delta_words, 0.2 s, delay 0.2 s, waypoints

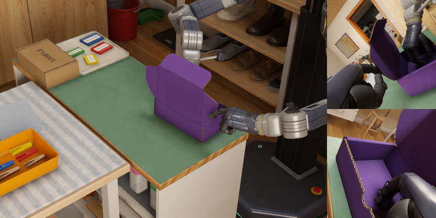R 112 1097 1480, 0 100 0, -9 -1 -100, 21, tips 15 29 124, 24 64 125, 7 65 125, -10 40 66, -22 39 59. L 199 1014 1259, -43 87 25, 74 50 -44, 0, tips 33 -78 94, 29 -110 122, 5 -41 64, -10 -38 59, -22 -37 55. Base. Camera 1954, 1 59 80, 100 -1 0

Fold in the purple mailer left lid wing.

R right 2 down 14 away 3 tipaway 0 open 7t505493502i500500500m500499500r500500499l501500499 L right 18 down 3 away 30 tipaway 0t500500500i500500500m500500500r500500500l501500500 B500500500
